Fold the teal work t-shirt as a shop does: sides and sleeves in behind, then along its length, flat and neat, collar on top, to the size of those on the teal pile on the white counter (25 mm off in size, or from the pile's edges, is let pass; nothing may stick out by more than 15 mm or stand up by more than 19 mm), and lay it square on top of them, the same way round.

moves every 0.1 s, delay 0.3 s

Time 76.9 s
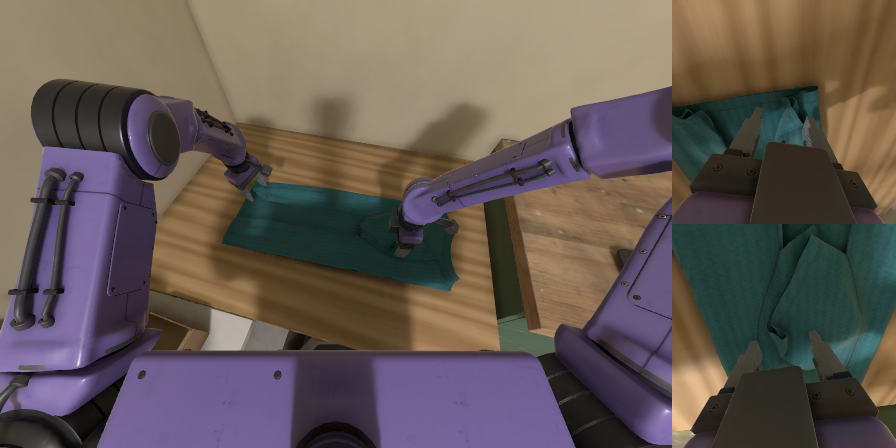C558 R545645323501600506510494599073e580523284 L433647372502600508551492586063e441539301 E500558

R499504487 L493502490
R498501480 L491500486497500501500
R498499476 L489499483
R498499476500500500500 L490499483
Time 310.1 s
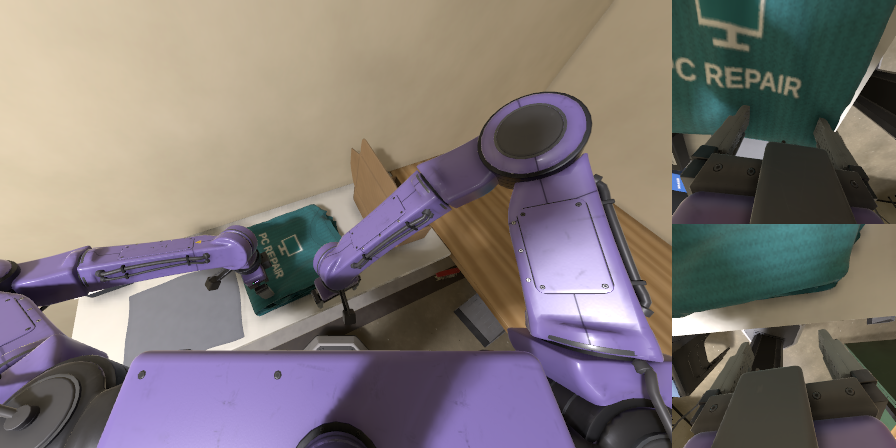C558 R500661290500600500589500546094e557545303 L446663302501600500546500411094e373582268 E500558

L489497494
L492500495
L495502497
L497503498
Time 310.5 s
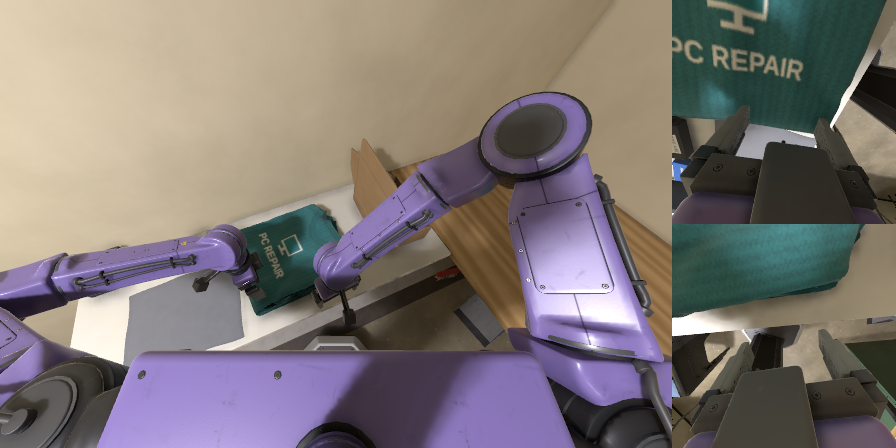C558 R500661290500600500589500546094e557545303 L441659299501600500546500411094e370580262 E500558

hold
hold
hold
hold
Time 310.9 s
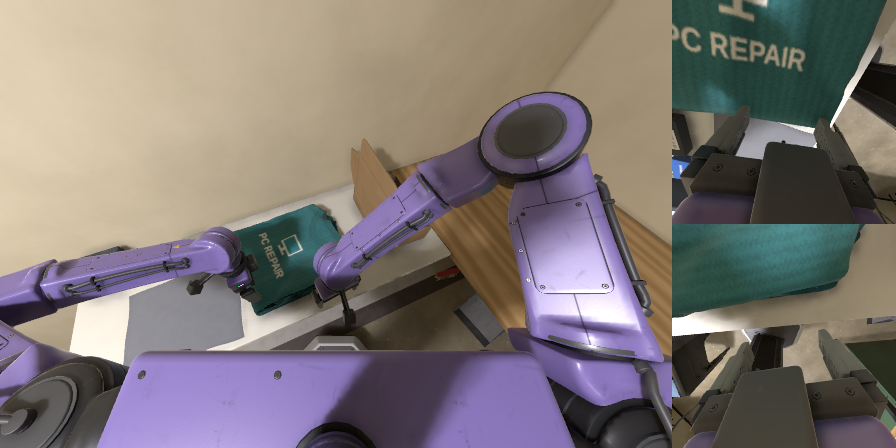C558 R500661290500600500589500546094e557545303 L439659298501600500546500411094e369579259 E500558

L500501500
L501503500500500501500
L501505500
L501506500
L500506500
L500506500
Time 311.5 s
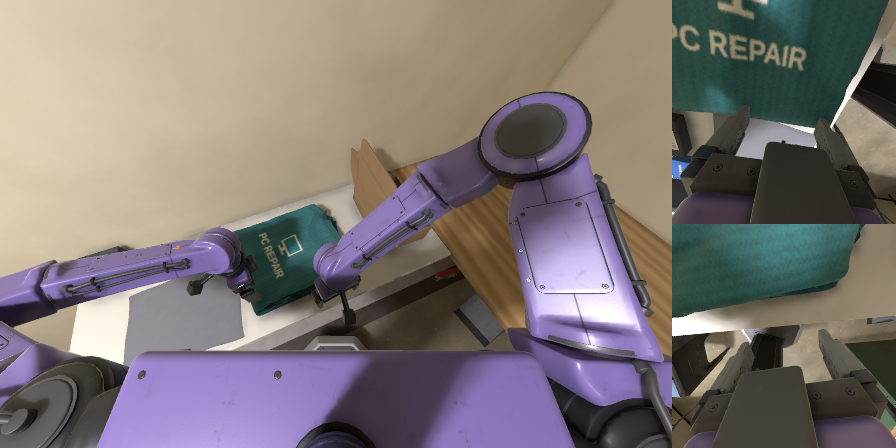C558 R500661290500600500589500546094e557545303 L439660298500600500546500411094e369580260 E500558

L500506500
L500506500
L500505500
L500505500
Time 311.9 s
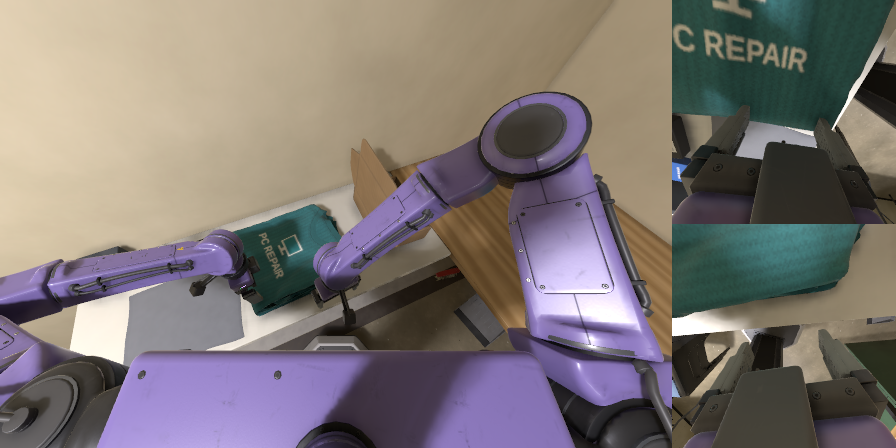C558 R500661290500600500589500546094e556545303 L439662298500600500546500411094e369580261 E500558

L500505500
L500506500
L500506500
L500506500
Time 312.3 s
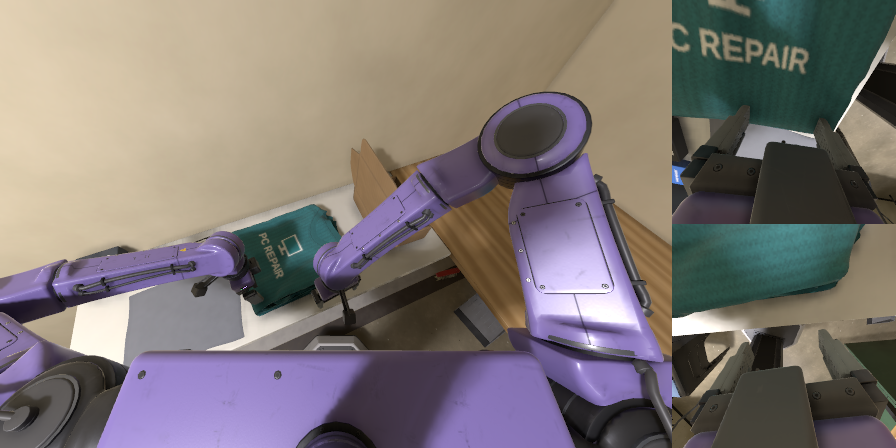C558 R500661290500600500589500546094e556545303 L439664298500600500546500411094e369580261 E500558

L500506500
L500506500
L500506500
L500506500
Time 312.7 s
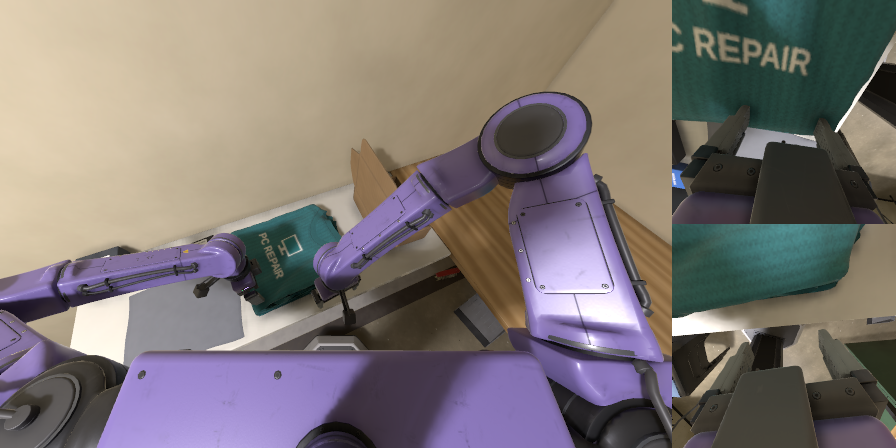C558 R500661290500600500589500546094e557545303 L439666298500600500546500411094e370581262 E500558

L500506500
L500506499
hold
L499499500
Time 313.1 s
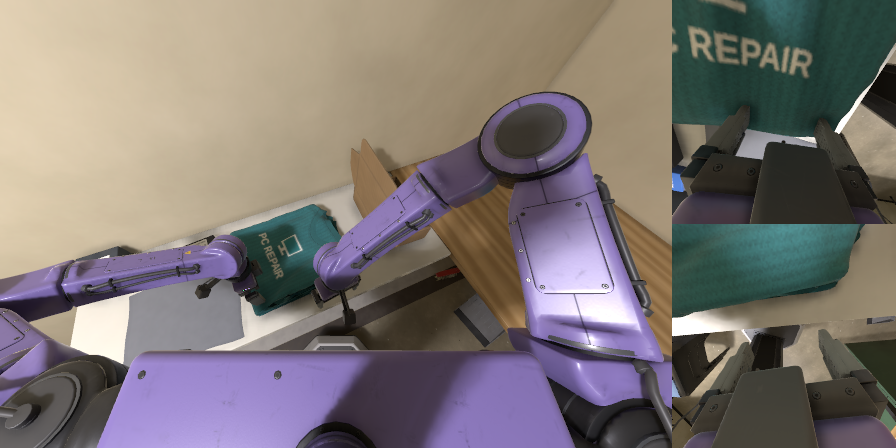C558 R500661290500600500589500546094e556545303 L439668298500600500546500411094e370582262 E500558

L499499500
hold
hold
hold
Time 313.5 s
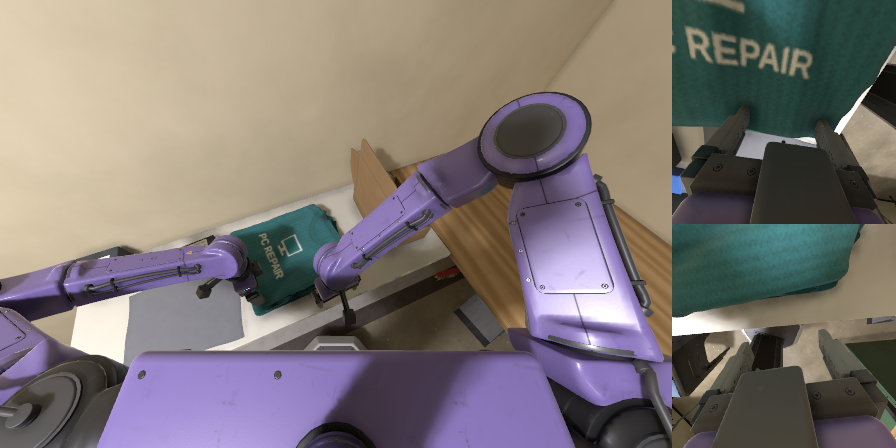C558 R500661290500600500589500546094e556545303 L439668298500600500546500411094e370582262 E500558

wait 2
L499495500
L499489501
L497484505
L496482509
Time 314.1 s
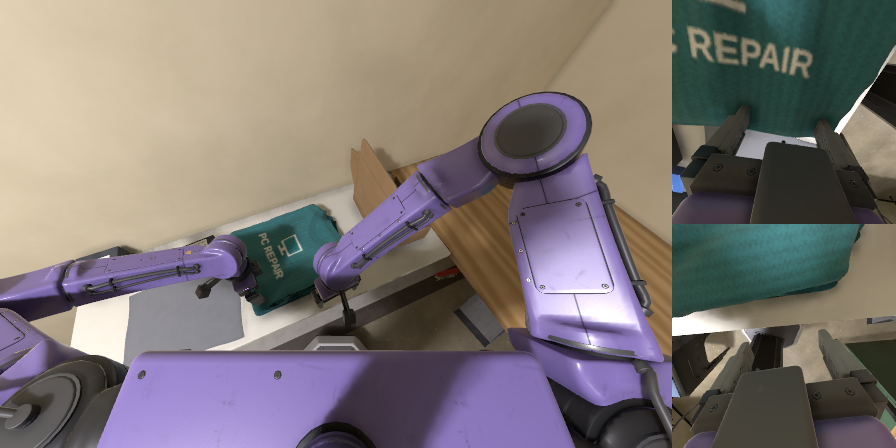C558 R500661290500600500589500546094e556545303 L439668298500600500546500411094e370582262 E500558

L494482514
L492484518
L490487522
L489491523
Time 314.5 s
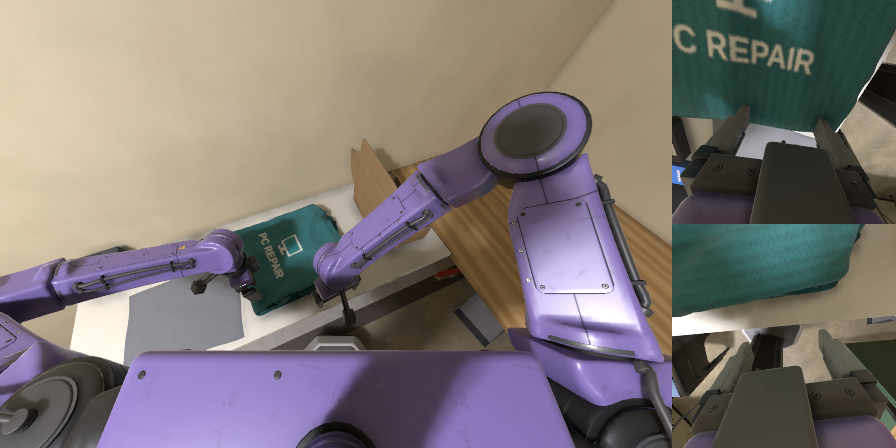C558 R500661290500600500589500546094e557545303 L438663300500600500546500411094e369580261 E500558

L489496523
L490499522
L492503518
L494505514
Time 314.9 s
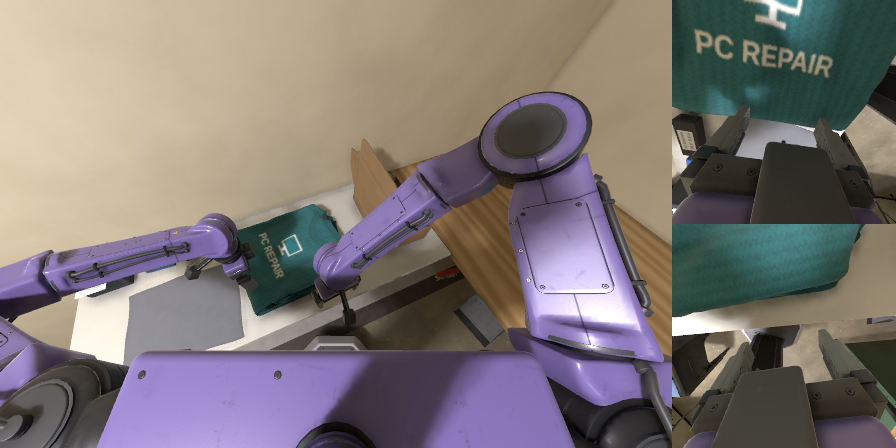C558 R500661290500600500589500546094e557545303 L435659307500600500546500411094e369578261 E500558

L496507509
L498507505
L499505502
hold
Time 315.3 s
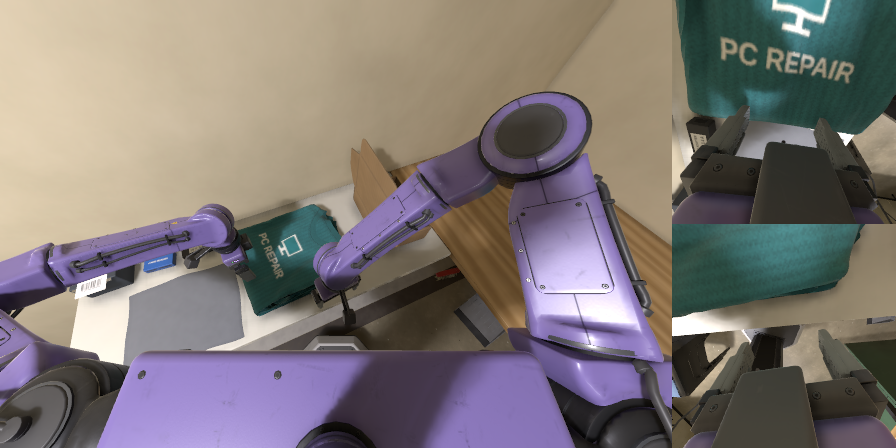C558 R500661290500600500589500546094e557545303 L432660313500600500546500411094e370578263 E500558

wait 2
L500501501
L500503501
L500505501
L500505501
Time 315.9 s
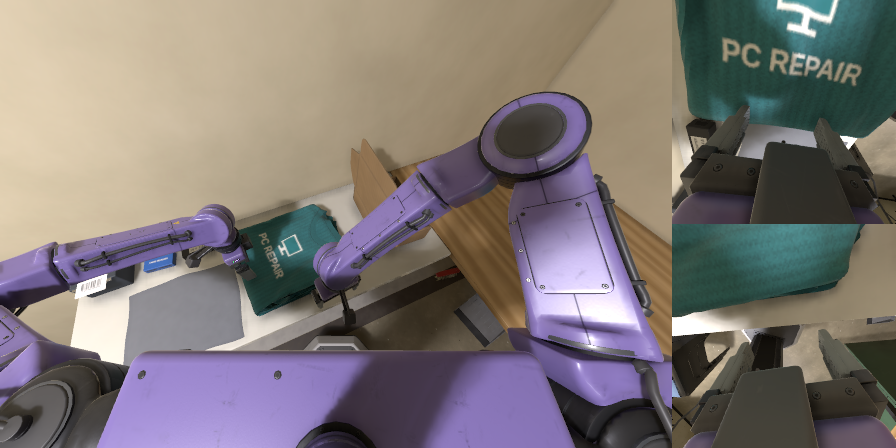C558 R500661290500600500589500546094e557545303 L432661314500600500546500411094e370578264 E500558

L500505500
L500505500
L500506500
L500506500
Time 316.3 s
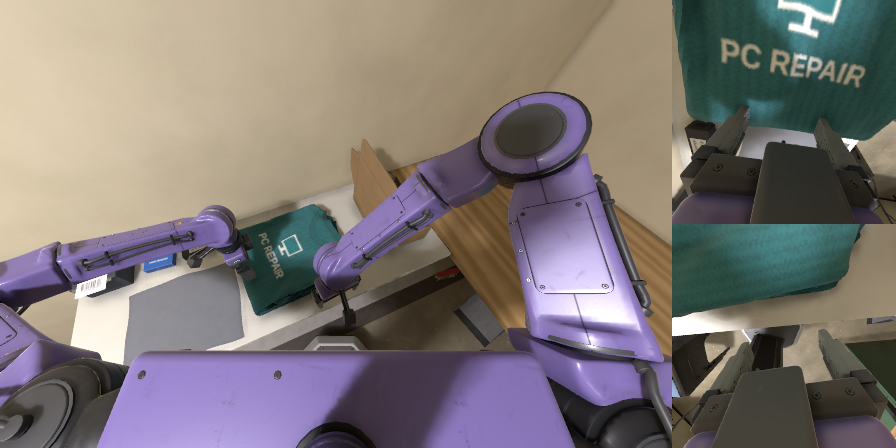C558 R500661290500600500589500546094e557545303 L432663315500600500546500411094e371579265 E500558

L500506500
L500506500
L500506500
L500506499
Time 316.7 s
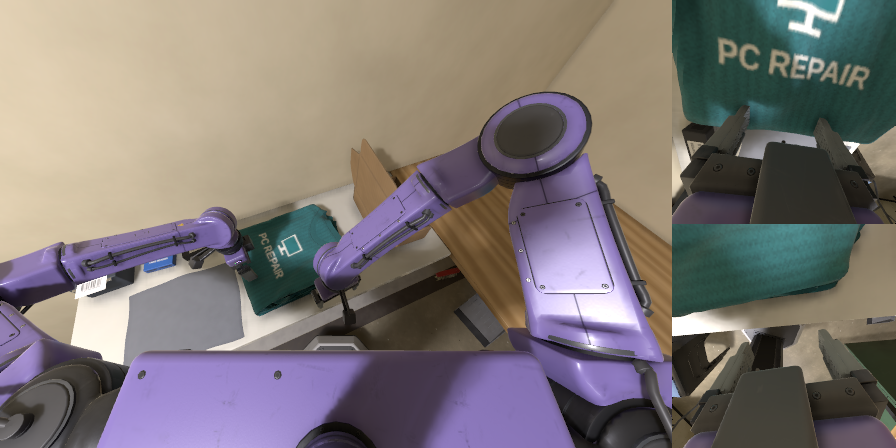C558 R500661290500600500589500546094e557545303 L432665315500600500546500411094e371579265 E500558

L500506500
L500506500
L500506500
L500506500
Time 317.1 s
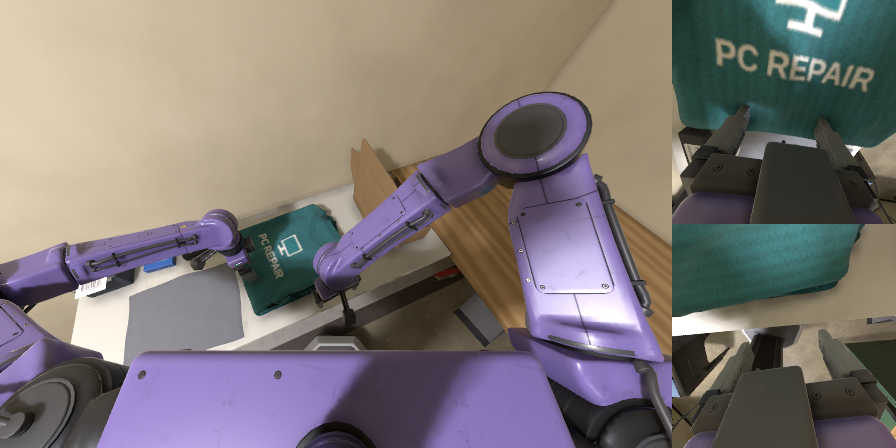C558 R500661290500600500589500546094e556545303 L432667315500600500546500411094e371580266 E500558

L500505500
hold
hold
hold
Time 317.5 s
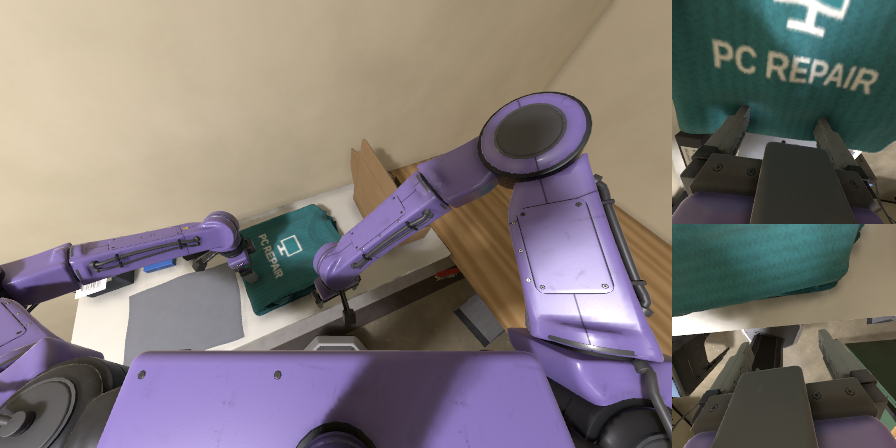C558 R500661290500600500589500546094e556545303 L431669315500600501546501411094e371580267 E500558

L499496500
L499490501e498499496
L498484504e498500495
L497482507e498498496
L495482510
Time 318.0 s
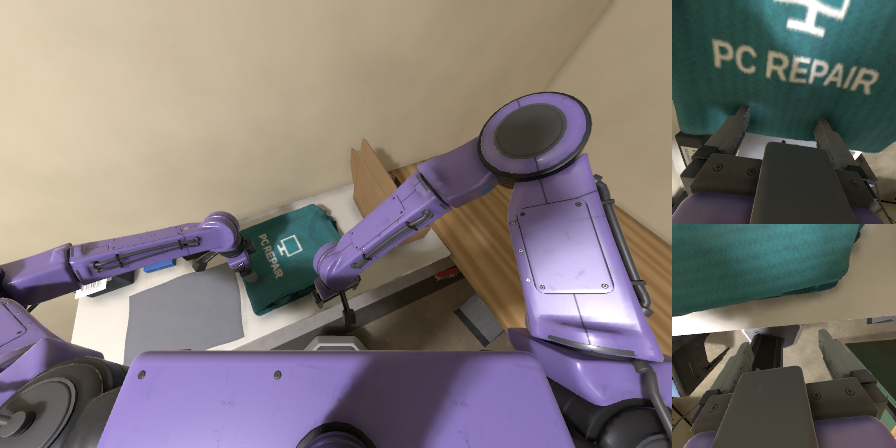C558 R500661290500600500589500546094e556545303 L431668315499600501546501411094e371580267 E500558

L494483513
L493487515
L492490516
L492495516
